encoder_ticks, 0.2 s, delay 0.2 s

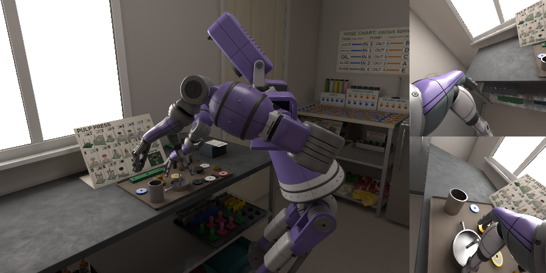R joints 119 33 -118 128 -143 70 -80, 434 -40 72, 0 -1 -100, 98 20 0, 96, tips 16 -9 124, 21 103 125, 4 104 125, -12 103 121. L joints 115 113 -61 123 96 -78 17, 329 453 322, 0 0 -100, -100 -9 0, 96, tips 15 12 123, 21 -106 124, 4 -106 125, -13 -107 122. Torso joints 434. Base. Camera 80 1129 611, 19 -94 -29, -98 -18 -3
3407,2422,705,3504,417,2844,1141,96,16,-9,124,21,103,125,4,104,125,-12,103,121,3351,3339,1359,3443,3140,1160,2237,96,15,12,123,21,-106,124,4,-106,125,-13,-107,122,434,0,0,2048

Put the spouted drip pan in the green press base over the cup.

3355,2405,674,3467,346,2828,1168,96,15,-9,124,21,103,125,4,104,126,-12,103,121,3351,3339,1361,3442,3141,1159,2236,96,15,12,123,21,-106,124,4,-106,125,-13,-107,122,434,0,0,2048
